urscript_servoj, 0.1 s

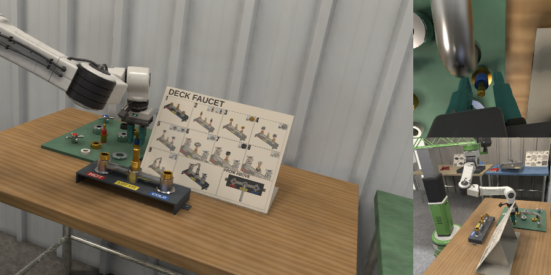R joints 100 71 -103 106 66 -77 17, 670 -396 59, 12 -2 -99, -12 -99 0, 30. Torso joints 508. Base. Camera -639 -658 606, 94 2 -35, 7 -99 14
servoj([1.7441, 1.2407, -1.7986, 1.8541, 1.1491, -1.3414, 0.2994])
rq_move(174)
set_torso([0.508])
set_base([0.000, 0.000, 0.0000])

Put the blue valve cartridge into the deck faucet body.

rq_move(255)
set_base([0.000, 0.000, -0.0002])
